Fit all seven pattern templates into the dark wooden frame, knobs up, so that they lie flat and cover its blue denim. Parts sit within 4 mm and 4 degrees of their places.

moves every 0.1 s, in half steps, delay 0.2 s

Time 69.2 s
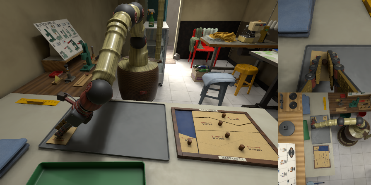C534 R423609342429570504505499600013e487512432

R503454504
R509428505500496500500
R518416507500490500500
R534428508500478500500
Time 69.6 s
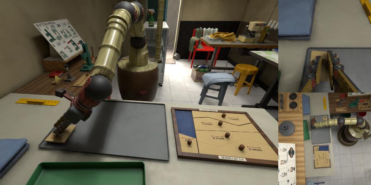C534 R424600342429570502503500600013e487508435

R549454514500468500500
R559480514500462500500
R561490513500460500500
R559496514502460500500
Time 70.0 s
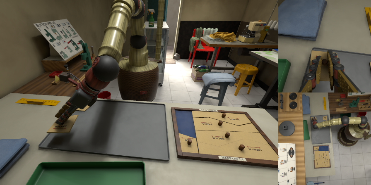C534 R433592344430570486480500598013e492496445

R559496514502460500500
R561496513500460500500
R561496513500460498500
R561496513500460498500
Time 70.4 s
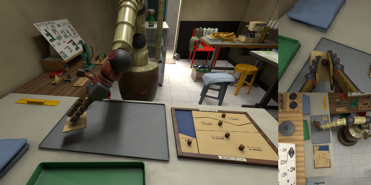C534 R444592346435570470457499590013e495488457

R559496514500460498500
R559498514500460500500
R559496514500460500500
R559496514502460500500
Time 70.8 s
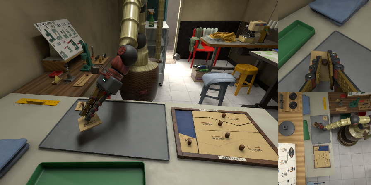C534 R456592348447570453433500574013e497483467

R559496514502460500500
R559496512500460500500
R559496514500460498500
R560498516500460498500
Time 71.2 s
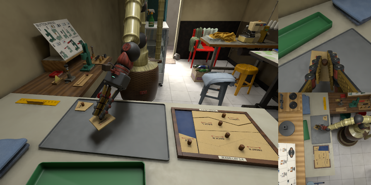C534 R470592350464570439413499550013e498480476

R559496514500458498500
R560498516500458500500
R559496514500460500500
R559496514500460500500
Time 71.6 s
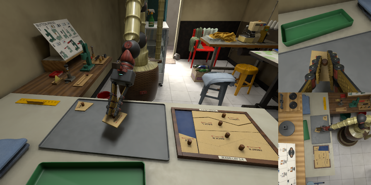C534 R480592352481570432404499527013e498478482

R559496514500460498500
R557496514500460498500
R558496516500460500500
R558498516500460500500
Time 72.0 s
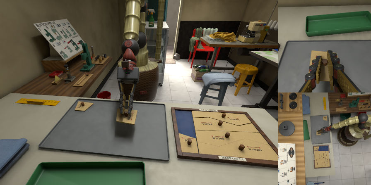C534 R494592355502570429400500496013e498477486

R559496514500458498500
R559498514502458498500
R559498514502460500500
R557496514500460500500
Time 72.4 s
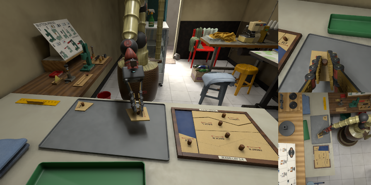C534 R507592358523571433405500468013e497475485

R558496516500460500500
R558496516500458498500
R559496514500460498500
R559496514500460498500
